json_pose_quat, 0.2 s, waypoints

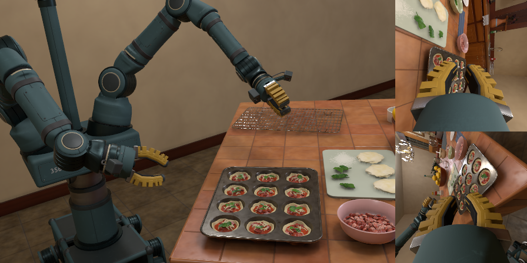R 730 20 176, 39 84 -37, 24 -48 -84, 16. L 642 461 200, 91 -9 -41, 34 -42 84, 16. Camera 1488 -296 562, -82 45 -35, 51 85 -10
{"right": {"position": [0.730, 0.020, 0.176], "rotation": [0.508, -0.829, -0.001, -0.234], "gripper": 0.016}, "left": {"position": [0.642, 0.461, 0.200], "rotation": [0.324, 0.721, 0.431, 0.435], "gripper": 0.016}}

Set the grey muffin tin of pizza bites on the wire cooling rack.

{"right": {"position": [0.749, 0.025, 0.163], "rotation": [0.528, -0.819, 0.075, -0.214], "gripper": 0.015}, "left": {"position": [0.656, 0.460, 0.179], "rotation": [0.354, 0.682, 0.478, 0.427], "gripper": 0.014}}
